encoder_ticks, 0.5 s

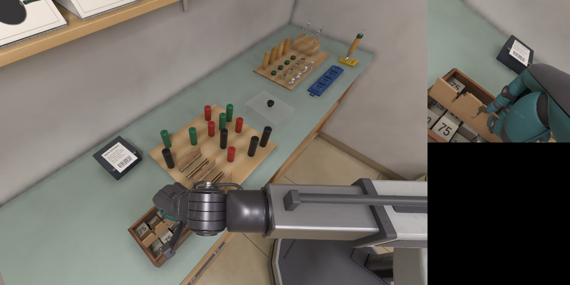R joints -41 91 141 -22 -59 47, 632 444 987, 1 9 -100, 100 3 1, 0, tips 15 41 122, 24 54 121, 5 53 123, -8 27 71, -18 30 65. Torso joints 676. Base. Camera 438 480 1538, 39 -43 -81, -74 -67 0
1585,3081,141,1796,1372,2579,0,15,41,122,24,54,121,5,53,123,-8,27,71,-18,30,65,676,0,0,2048

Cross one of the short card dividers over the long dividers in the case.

1567,3062,155,1750,1352,2590,0,18,64,110,21,44,117,5,40,116,-9,26,69,-17,32,67,676,0,0,2048
